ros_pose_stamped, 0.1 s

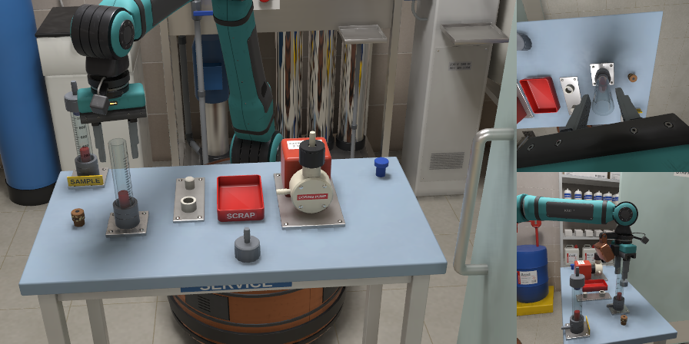R 682 -409 1020, 0 -1 -100, -2 -100 1, 46. Camera 1802 -422 1610, -84 20 -50, 24 97 -2
pose: {position: {x: 0.6817, y: -0.4087, z: 1.0196}, orientation: {x: 1.000, y: -0.011, z: -0.001, w: 0.004}}
gripper: {position: 0.0456}

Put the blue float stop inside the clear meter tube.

pose: {position: {x: 0.6819, y: -0.4088, z: 1.0293}, orientation: {x: 1.000, y: -0.011, z: -0.001, w: 0.004}}
